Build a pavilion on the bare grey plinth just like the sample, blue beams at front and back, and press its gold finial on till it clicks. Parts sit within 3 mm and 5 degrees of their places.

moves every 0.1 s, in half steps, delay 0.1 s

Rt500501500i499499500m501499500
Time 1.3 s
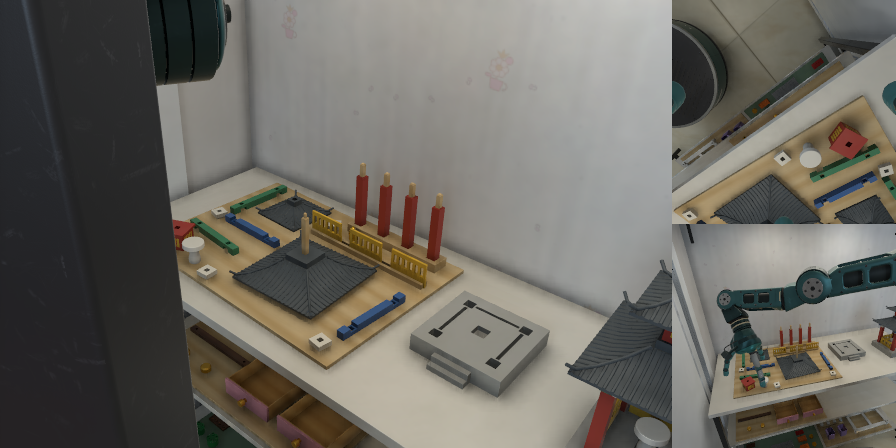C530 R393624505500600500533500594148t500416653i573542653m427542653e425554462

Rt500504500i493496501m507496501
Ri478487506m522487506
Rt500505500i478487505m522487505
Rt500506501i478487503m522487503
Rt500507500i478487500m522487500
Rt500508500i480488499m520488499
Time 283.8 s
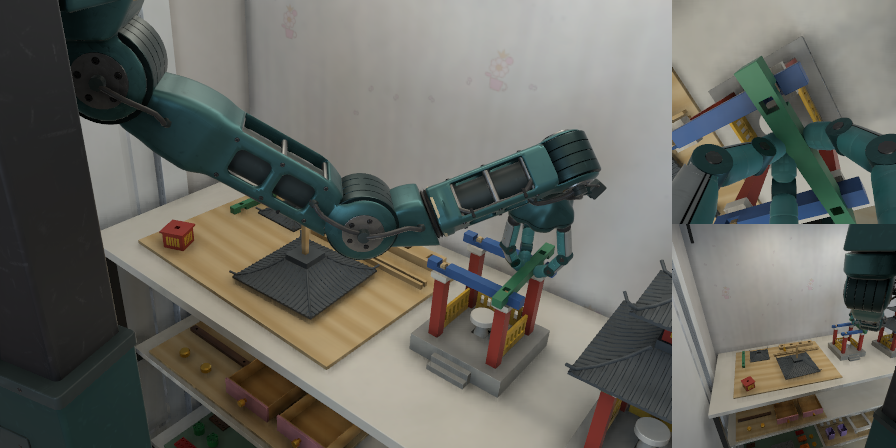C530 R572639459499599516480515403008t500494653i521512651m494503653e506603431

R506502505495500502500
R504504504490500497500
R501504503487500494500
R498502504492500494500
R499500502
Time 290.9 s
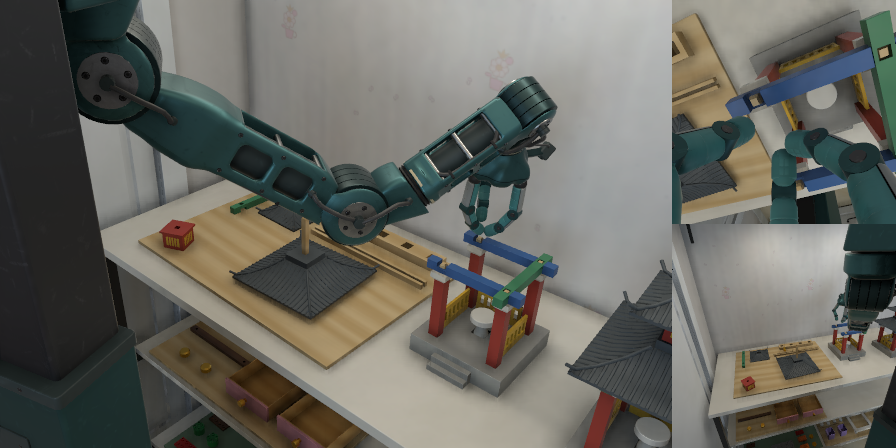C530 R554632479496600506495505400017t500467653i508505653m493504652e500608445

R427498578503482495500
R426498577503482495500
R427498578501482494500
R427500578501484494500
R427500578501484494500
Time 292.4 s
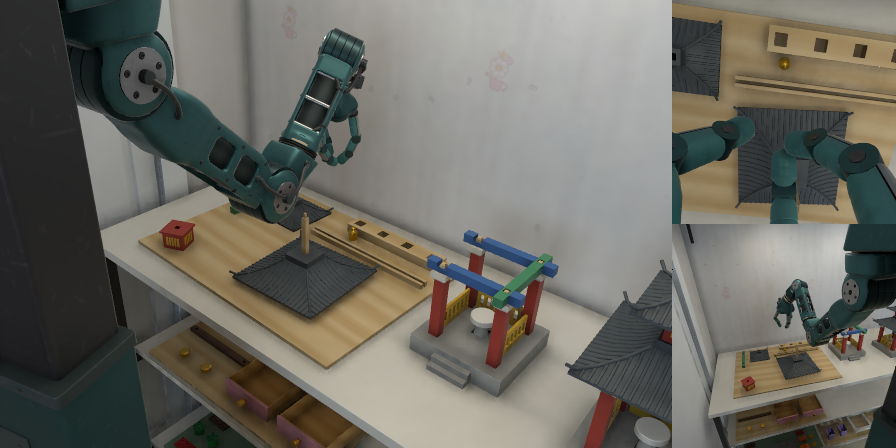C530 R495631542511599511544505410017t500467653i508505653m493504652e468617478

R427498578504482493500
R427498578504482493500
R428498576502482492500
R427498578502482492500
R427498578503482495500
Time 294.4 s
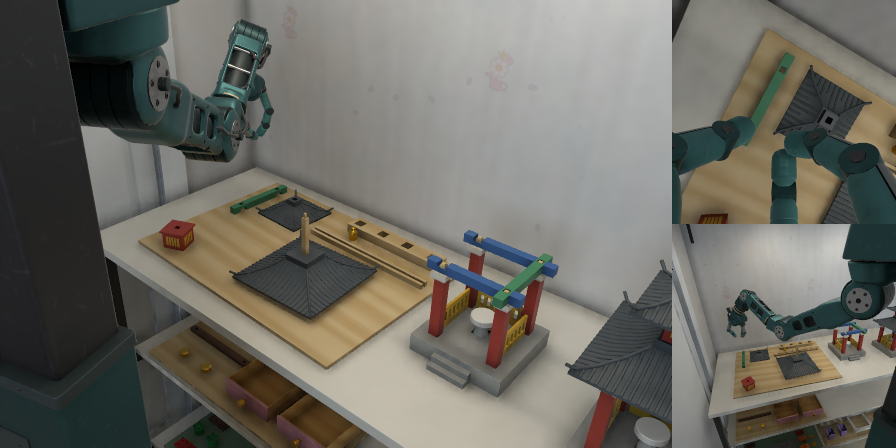C530 R455640585519596520572500430017t500467653i508505653m493504652e446607501

R500550500e499548497
R500548500e499546497
R500542500e500544500
R500544500e500544500
R500544500e500544500
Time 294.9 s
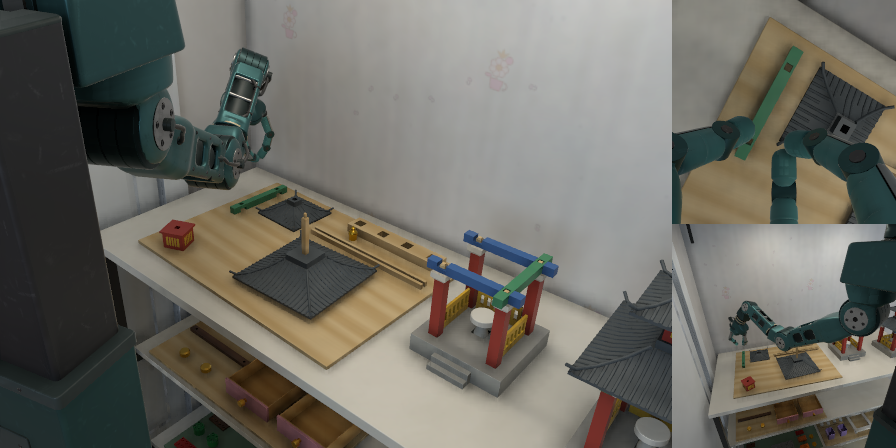C530 R455653585519596520572500430017t500467653i508505653m493504652e446620501

R500544500e500544500
R500542500e500544500
R500542500e500544500
R500538500e500542500
R500528500e501538503
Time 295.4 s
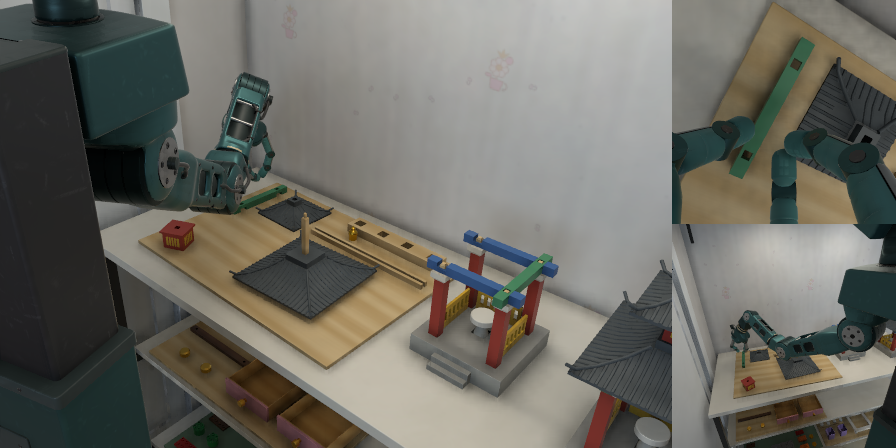C530 R455664585519596520572500430017t500467653i508505653m493504652e446631501

R500516500
hold
hold
hold
hold
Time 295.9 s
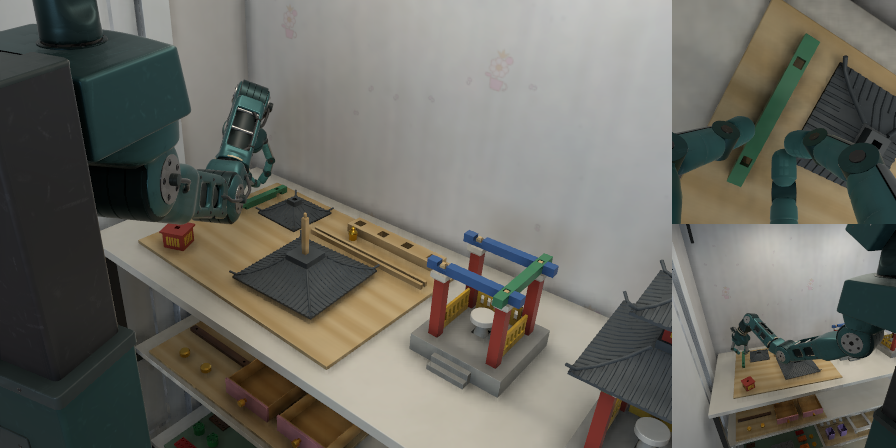C530 R455666585519596520572500430017t500467653i508505653m493504652e446634501

hold
R506518505
R513536511
R514542512
R512540508
R507540504
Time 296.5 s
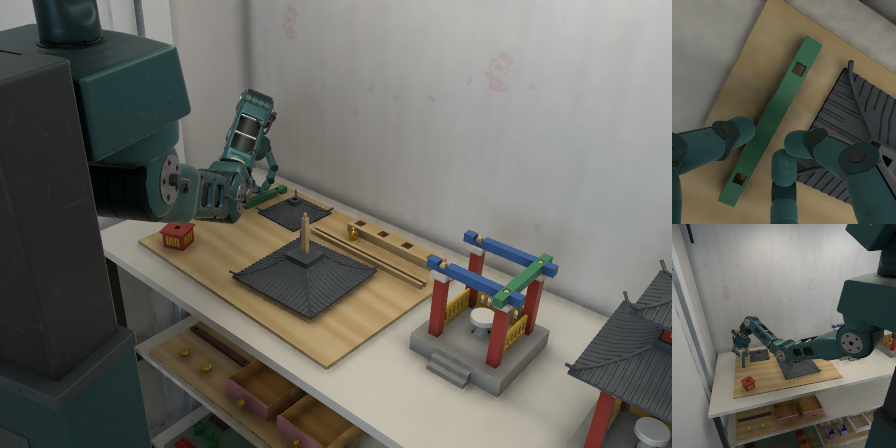C530 R457672587519596519572500430017t500467653i508505653m493504652e447634501

R502538501502500501500
R499524502
R496510503
R496504503
hold
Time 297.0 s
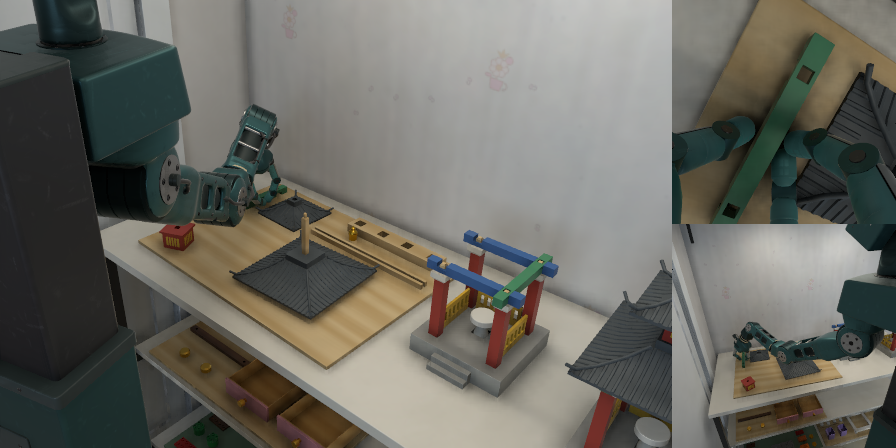C530 R458680588519596520572500430017t500467653i508505653m493504652e447635500

Rm500500501
hold
Rt500503500i497498500m502499501
Rt500505500i496497500m503498500
Rt500506500
Rt500506500
Rt500506500
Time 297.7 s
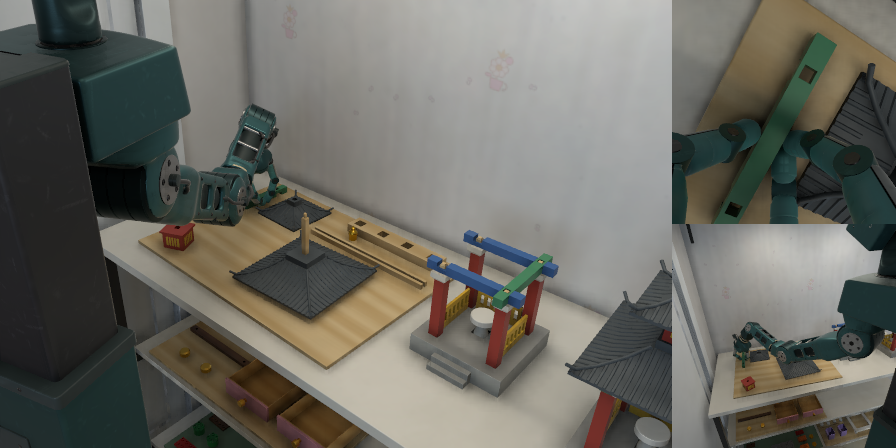C530 R457680588519596520572500430012t500473653i507504654m494504653e447635500

Rt500503499i493496496m506497497
Rt500507497i487492492m512493493
Rt500512494i481489487m518490488
Ri481489487m518490488
Rt500513495i480489487m518489488
Rt500512495
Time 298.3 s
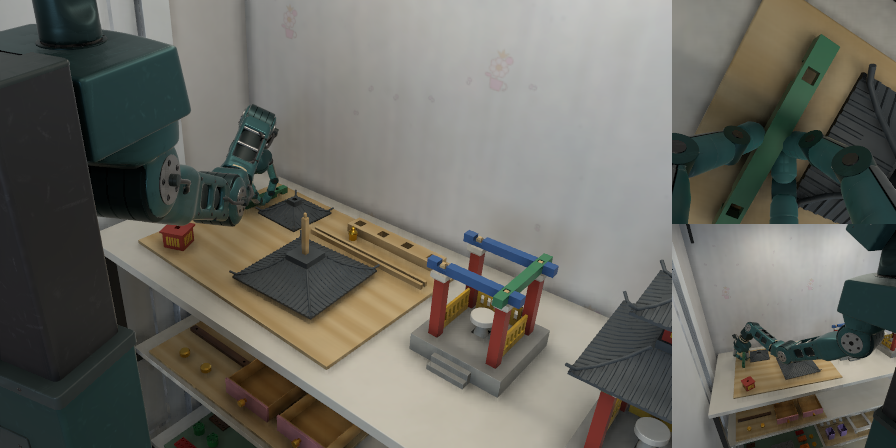C530 R457680588519596520572500430008t500475652i506503653m495503653e447635500

R500502500
R500498500
R500492500e500490500
R500482500t500508497i485492491m514492492e500478500
R500472500e500470500
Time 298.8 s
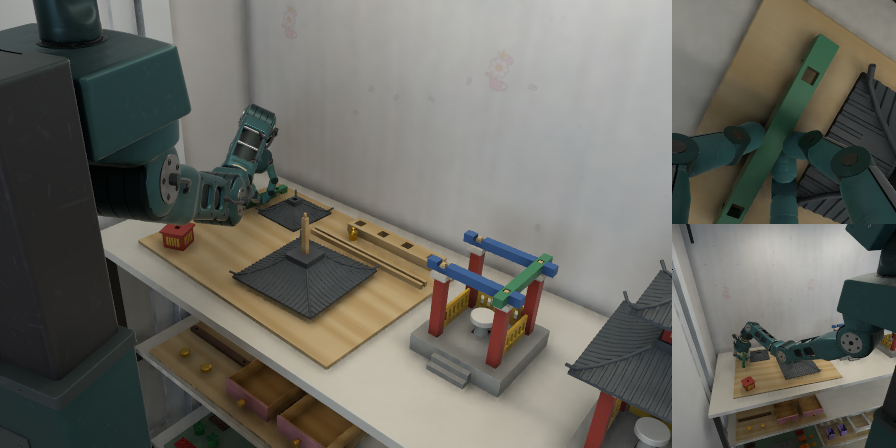C530 R457679588519596520572500430008t500476652i506503654m495503653e447634500

R500464500e500466500
R502458501m514492491e500460500
R502452501e500456500
R500446500e499454502
R500450500e499456502
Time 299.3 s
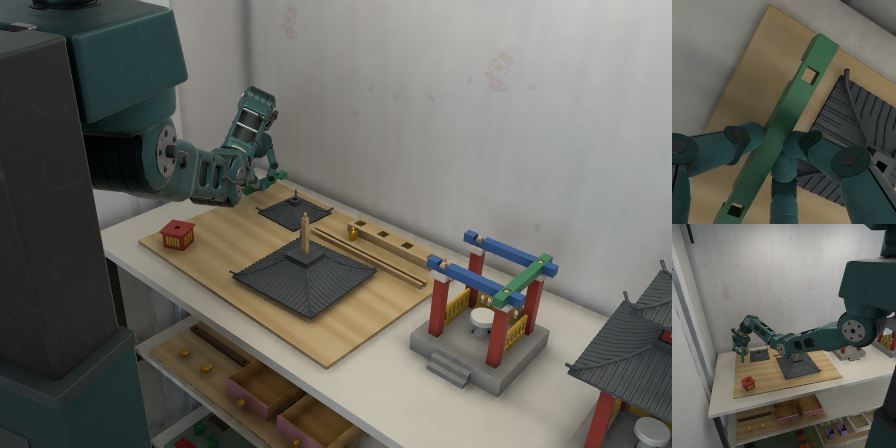C530 R457667588519596520572500430009t500475652i506503654m494503653e447622500

R500458500e500458500
R501460498e500460500
R500460500e500460500
R500460500e500460500
R498460499e500460500
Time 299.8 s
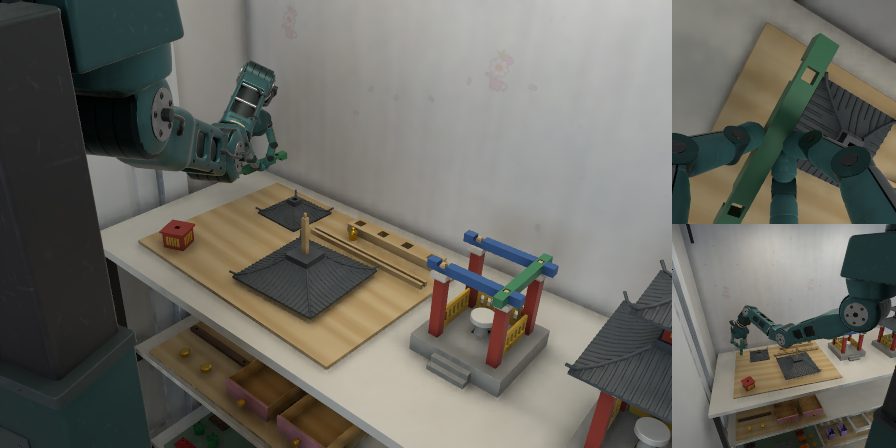C530 R457657588519596520572500430009t500475652i506504654m494503653e447613500

R500458500e500458500
R500460500e500458500
R500458500e500458500
R500458500e500458500
R500460500e500460500
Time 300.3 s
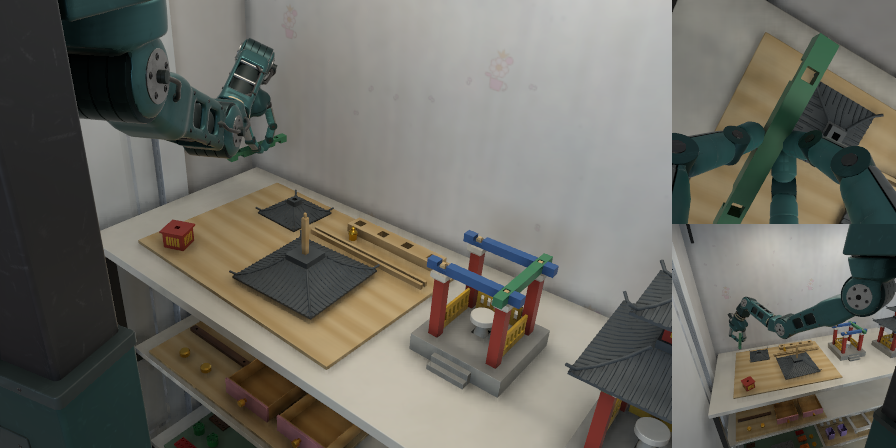C530 R457645588519596520572500430009t500475652i506503654m494503653e447601501

R500462500e500462500
R500462500e500462500
R500460500e500460500
R501458498e500460500
R501458498e500460500
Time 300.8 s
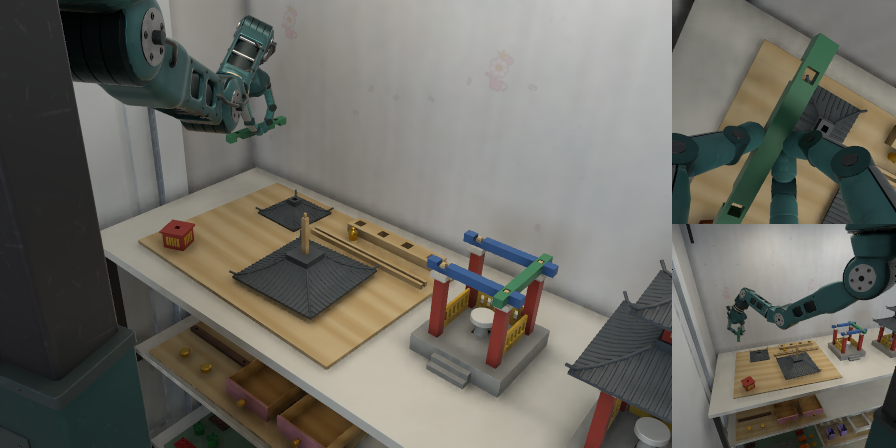C530 R457635588519596520572500430009t500475652i506504654m494503653e447591501

R500462500e500460500
R500460500e500460500
R500458500e500460500
R500462500e500460500
R500460500e500458500
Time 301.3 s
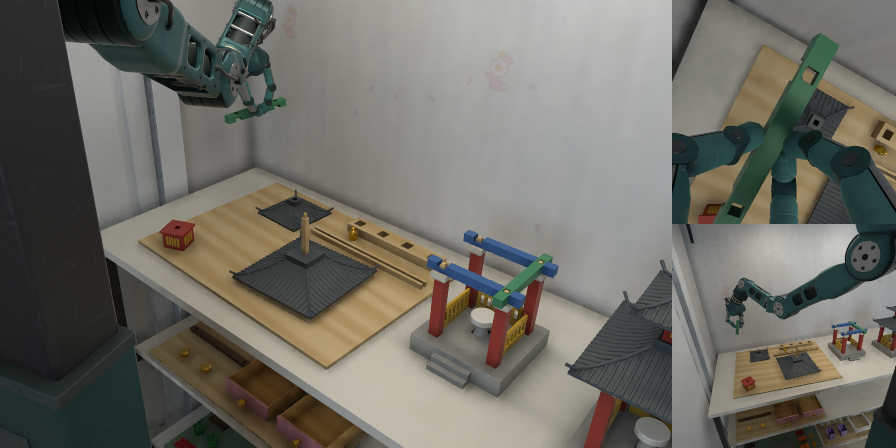C530 R457622588519596520572500430009t500475652i506503654m494503653e447578500

R500458500e500458500
R500458500e500460500
R500460500e500462500
R500462500e500462500
R500462500e500460500
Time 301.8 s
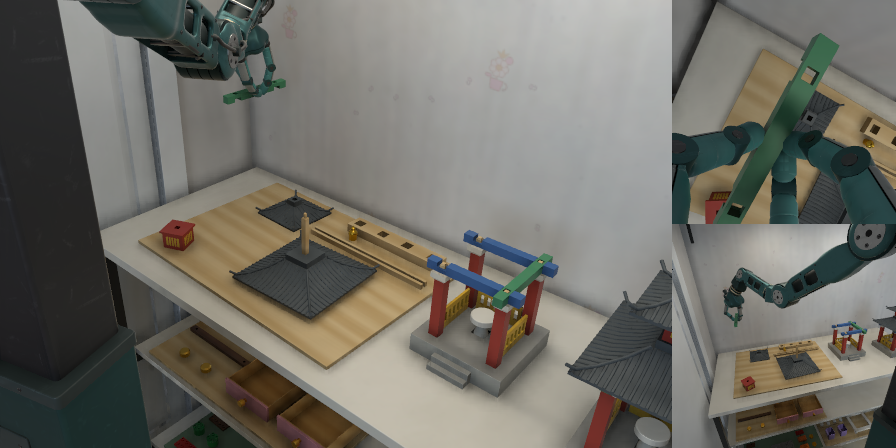C530 R457612588519596520572500430009t500475652i506503654m494503653e447567501

R500462500e500460500
R501464498e500462500
R501470498e499462497
R500478500e498470499
R500488500e500484500
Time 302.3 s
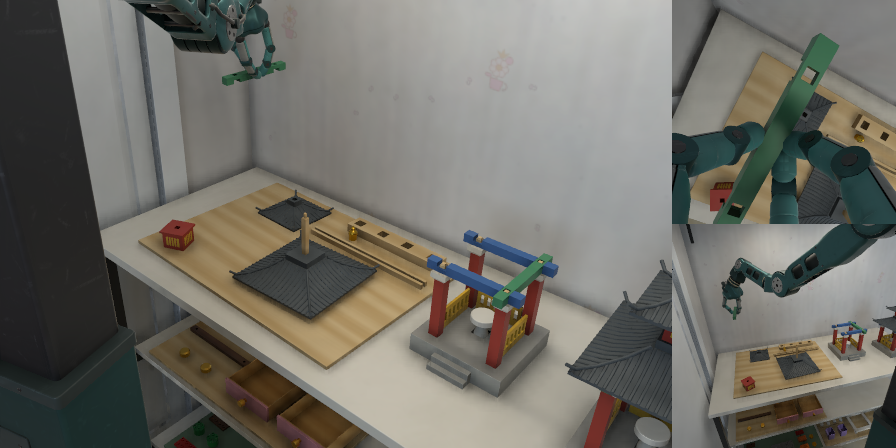C530 R457603588519596520572500430009t500475652i506503654m494503653e447558500

hold
hold
R501496498
R513486484
R529480465
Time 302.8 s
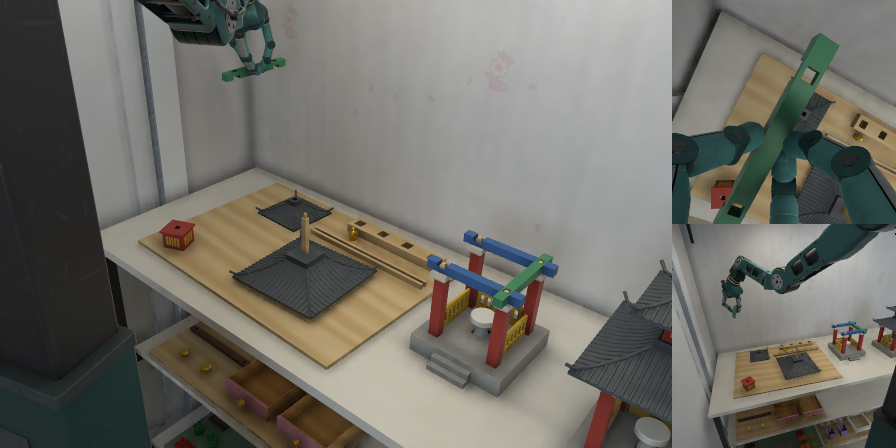C530 R458601588519596520572500430009t500475652i506503654m494503653e448558499

R547490441
R562506421498498499500t500510496i483490489m515491489
R570518414t500511496i482490488m517490489
R572522415t500512495i480489486m518489487
R570524414
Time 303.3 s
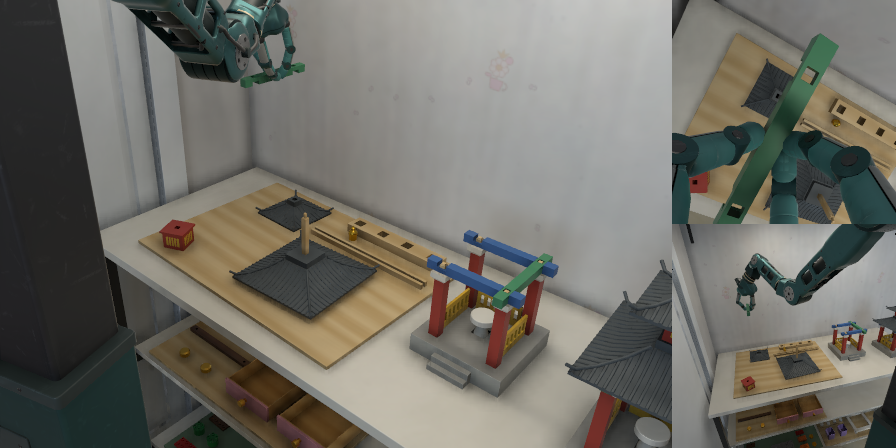C530 R473601570519596520572500431008t500475652i506503654m495503653e455571486

R570524414
R569524416498498499500
R570524414
R570524414
R570524414t500510496i483490488m516491489
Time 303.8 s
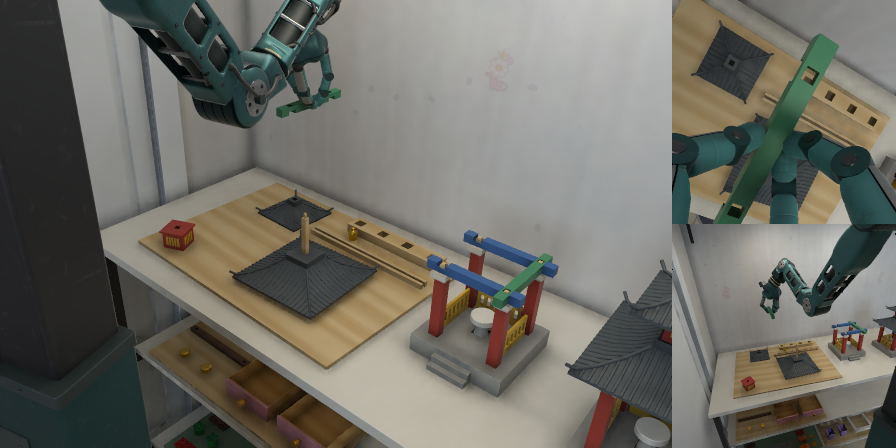C530 R492608546519596520573500432008t500476652i506503654m495503653e462581470

R569524416t500509497i485491490m514492491
R567524415498498499500t500508497
R570522414
R570522414
R569522416498500499500
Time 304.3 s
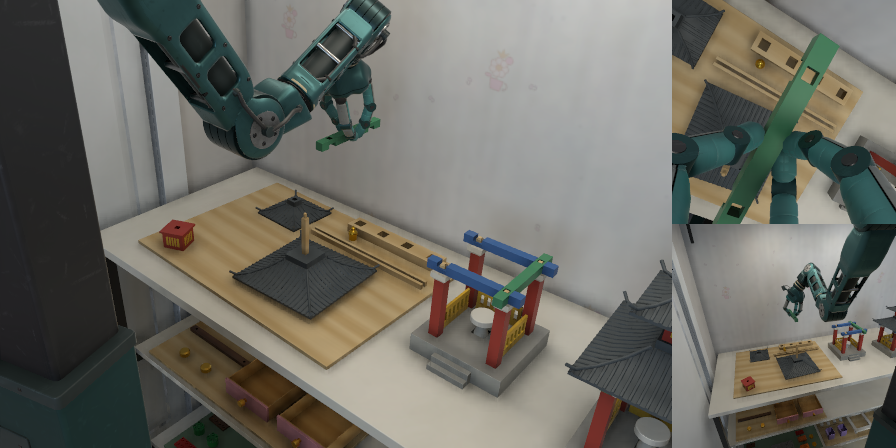C530 R511614523520596521574499432009t500475652i506503654m495503653e468584457

R569524416
R569524416
R569524416498498499500
R567522415
R569522416t500509497
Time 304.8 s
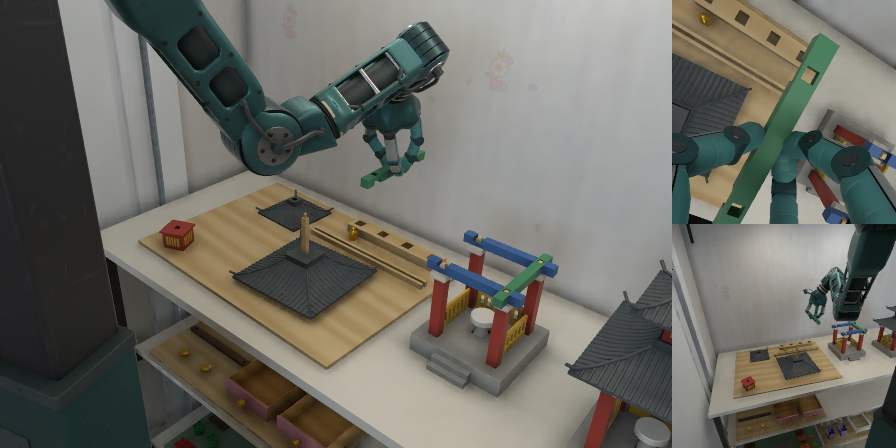C530 R528620502520596520574499433009t500475652i506503654m495503653e474584449

R570522414498500499500t500510496i483490489m516491489
R569526416t500508497i485491491m514492491
R568532418t500509497i484491490
R563540424498500499500t500510496i483490488m516491489
R543544445t500512495i481489487m518490488
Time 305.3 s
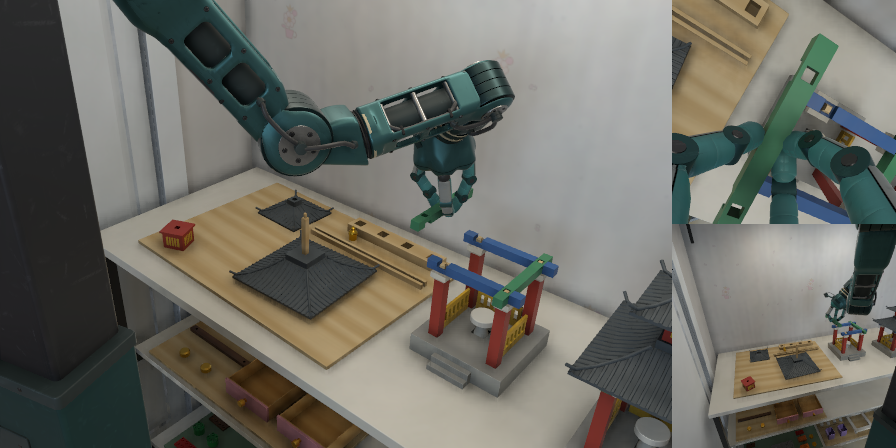C530 R548629477520596520575499434009t500475652i506503654m495503653e487578439

R521544470i480489486m518489487
R507528490t500512495
R501508498498500499500
R500500500t500510496i483490488m516491489
Rt500508497i485492490m514492491
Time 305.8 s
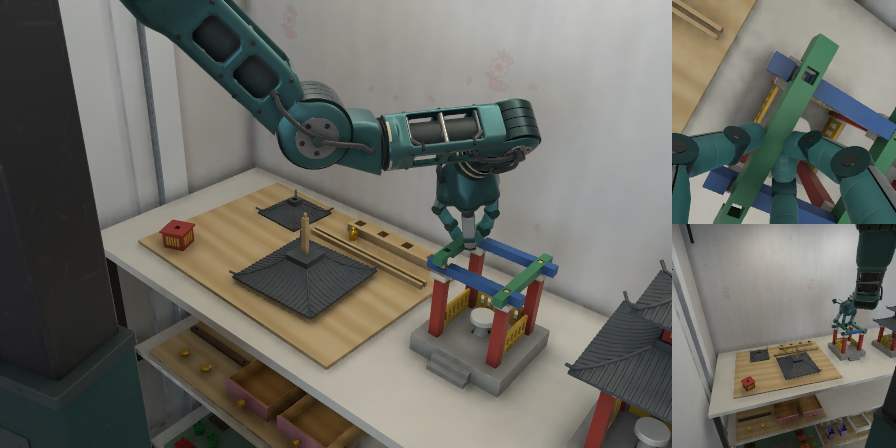C530 R553636472520596519575498434008t500476652i506503654m495503653e490576438

R500500500501500498500
R499496497506500492500
R496496494512502486500
R493496492513502484500
R492496494512502486500
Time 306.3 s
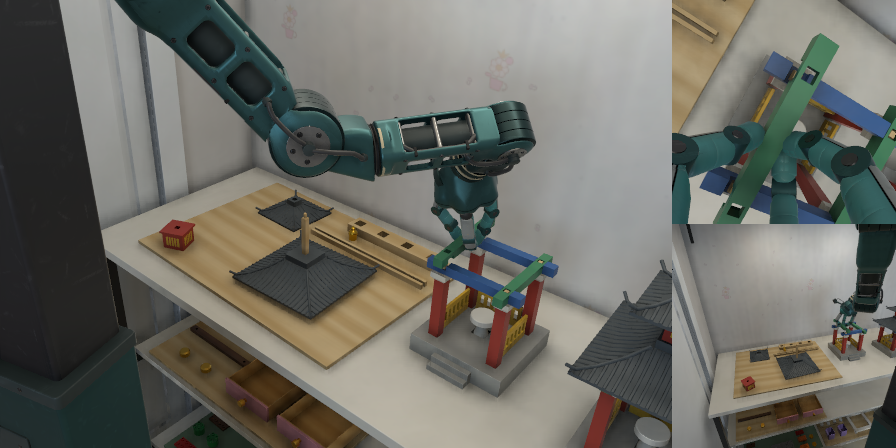C530 R553636471525594523574496433009t500475652i506503654m495503653e486579436

R494496495508502488500
R497498496506502492500
R500502500504500496500
R500506500
R503506504
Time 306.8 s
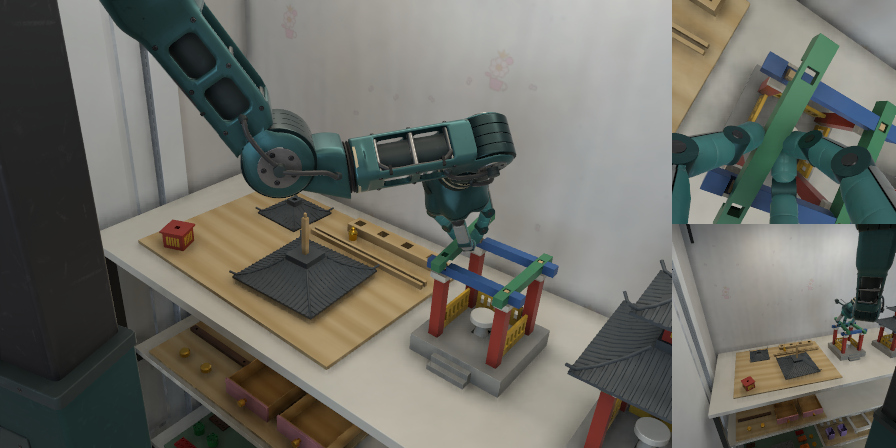C530 R552635470534589530573495432009t500475652i506503654m495503653e479584434

R505504507498500499500
R503504508488500496500
R499508506479500494500
R496508504474502489500
R494506504475502487500
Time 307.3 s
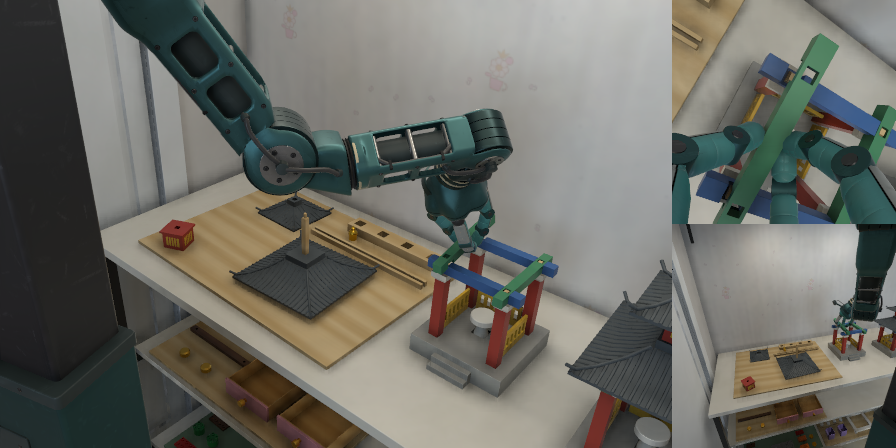C530 R553637471537591520573485433009t500475652i506503654m495503653e478584437

R495506502484502492500
hold
R502502501
R503502504
R497500505
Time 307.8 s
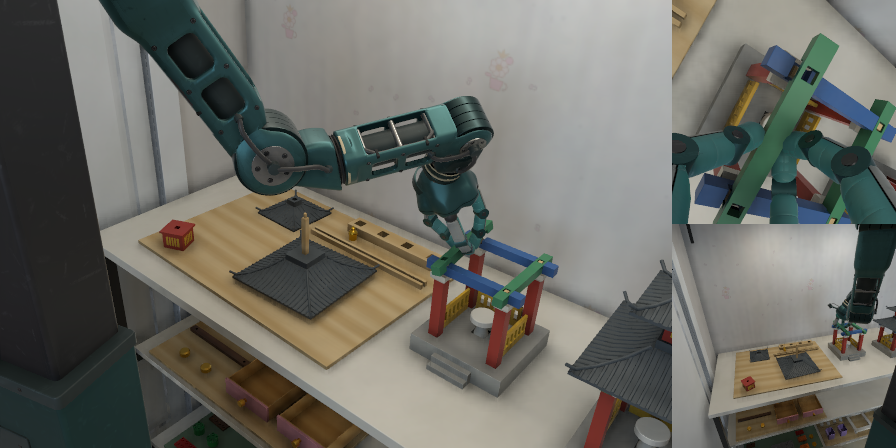C530 R552638471542590511571475434009t500475652i506503654m495503653e476585438

R495500506504498500500
R497502501511498505500
R501504494518500513500
R504504488521500517500
R504504487519500516500
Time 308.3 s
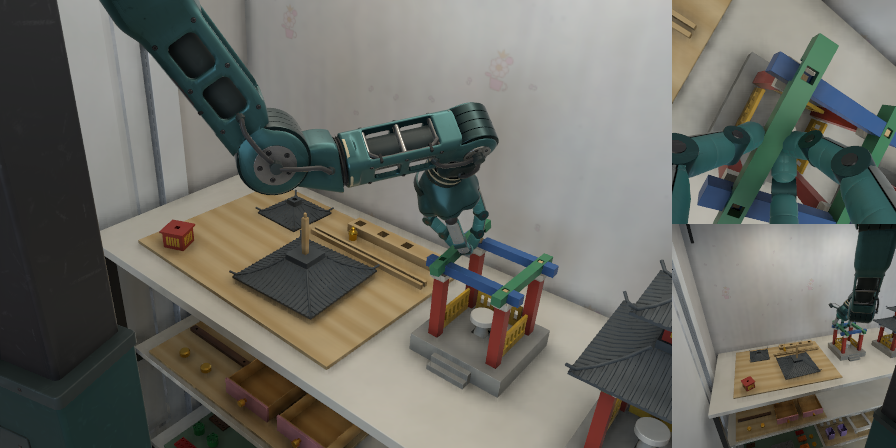C530 R551639472536591520573486433009t500475652i506503654m495503653e479584436

R504502491
R499500497504500502500
hold
hold
R500500500
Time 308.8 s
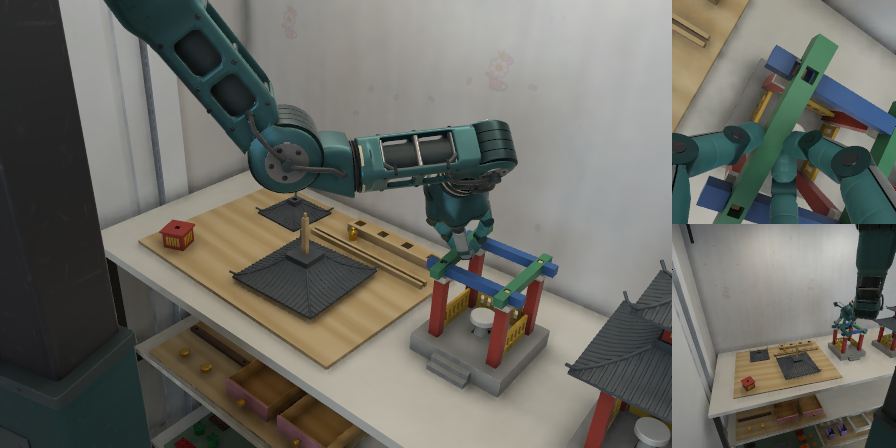C530 R552639470531591526573494432009t500475652i506503654m495503653e481583435

hold
R503502499499500502500
R502504501
R504502504498500504500
R505502507496498503500
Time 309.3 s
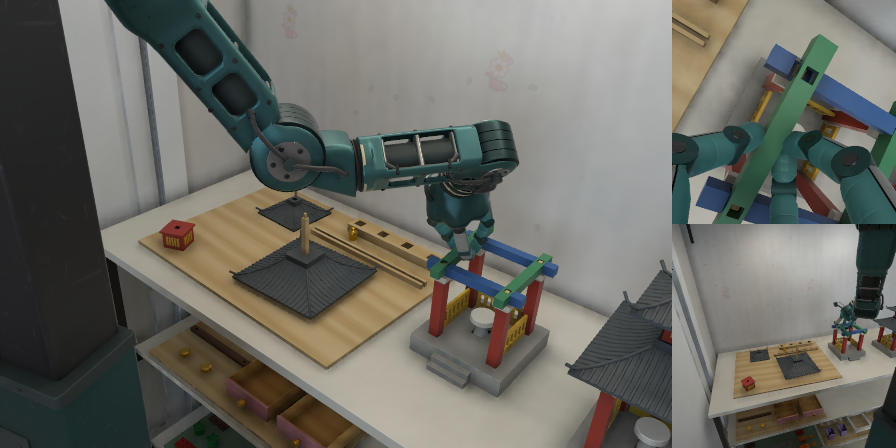C530 R552640470531592526573495432009t500475652i506503654m495503653e482582435

R504502506494500499500
R501502503487500494500
R499500502487500494500
hold
hold
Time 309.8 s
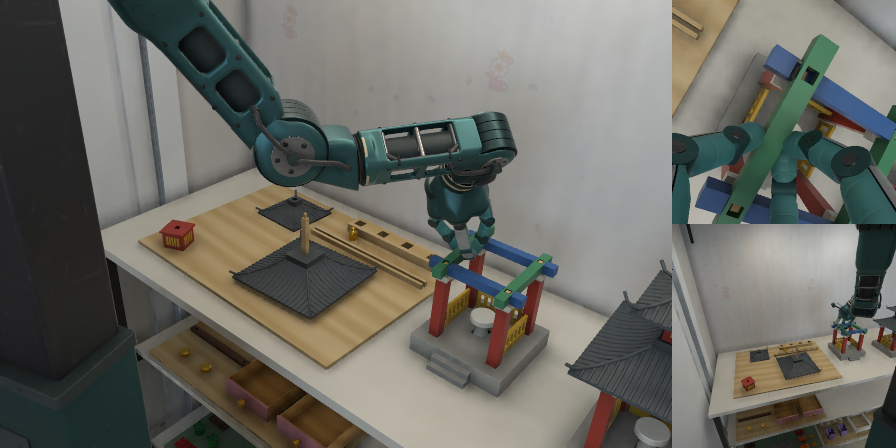C530 R553640471532593519573488433009t500475652i506503654m495503653e482582437

hold
R498500499492500494500
R494500499484500487500
R494500499486500488500
R497500501491500496500
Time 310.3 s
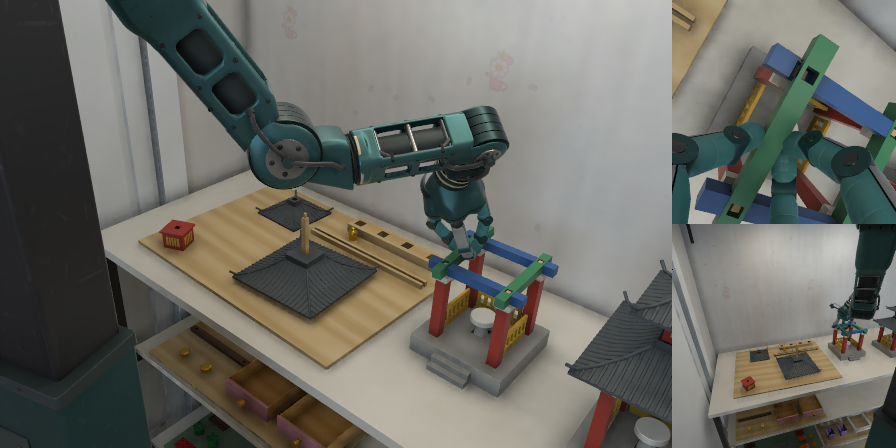C530 R552640471538592512572479434009t500475652i506503654m495503653e478584439

R501500503
R504500506
R501502507499500502500
R497502505500500504500
R497502501505500512500
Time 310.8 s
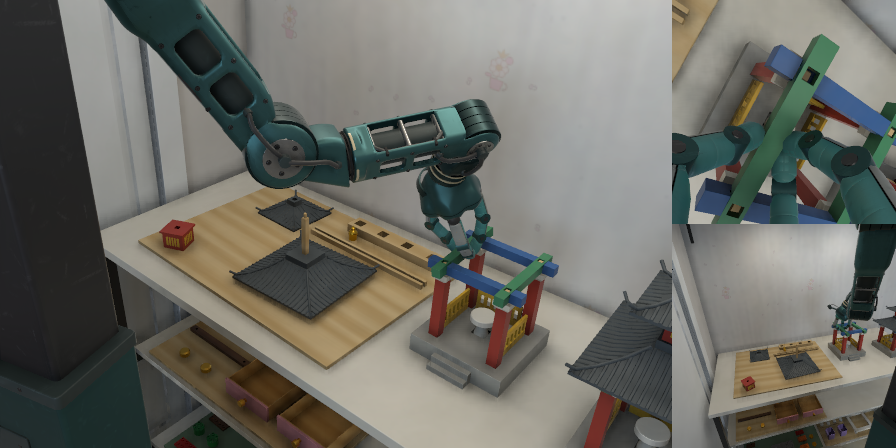C530 R552641472537592509572477435009t500475652i506503654m495503653e479583440

R501504498511502519500
R504504496512502521500
R505504494511500519500
R504504496505500512500
R501504498
